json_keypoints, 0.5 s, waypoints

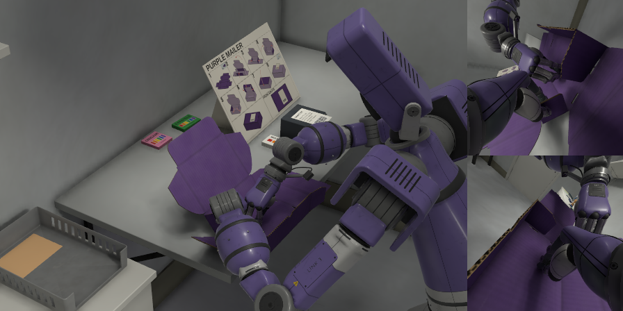R 477 12 16, 15 10 -98, 9 99 11, 0, tips 10 43 120, 22 42 122, 4 53 125, -13 51 122. L 533 105 70, 62 -9 -78, 12 99 -2, 0, tips 15 -41 124, 20 -53 126, 5 -53 124, -14 -48 120. Base. Camera -322 1396 1273, 45 -71 -54, -85 -53 0
{"right": {"points": [458.2, 0.2, 133.6, 475.7, 2.3, 14.5, 477.5, 22.1, 16.8], "thumb": [9.6, 42.7, 120.3], "index": [21.8, 41.6, 122.5], "middle": [3.8, 52.7, 125.2], "ring": [-12.6, 51.0, 121.8]}, "left": {"points": [459.3, 116.4, 163.5, 534.5, 115.3, 69.5, 532.1, 95.5, 70.0], "thumb": [15.0, -41.3, 123.7], "index": [20.1, -53.3, 125.7], "middle": [4.9, -53.2, 124.1], "ring": [-13.5, -47.7, 120.4]}, "base": [0.0, 0.0, 0.000]}

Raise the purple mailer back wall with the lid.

{"right": {"points": [460.4, -1.7, 119.8, 477.5, -1.0, 0.6, 479.4, 18.8, 2.7], "thumb": [9.6, 43.1, 120.5], "index": [24.8, 50.4, 125.3], "middle": [3.4, 51.3, 124.5], "ring": [-12.6, 50.9, 121.8]}, "left": {"points": [429.2, 120.8, 126.2, 510.8, 118.0, 37.7, 507.7, 98.3, 37.7], "thumb": [19.4, -73.9, 106.1], "index": [19.4, -30.7, 114.5], "middle": [4.2, -43.5, 119.6], "ring": [-12.6, -48.8, 121.8]}, "base": [-0.1, 0.0, 0.000]}
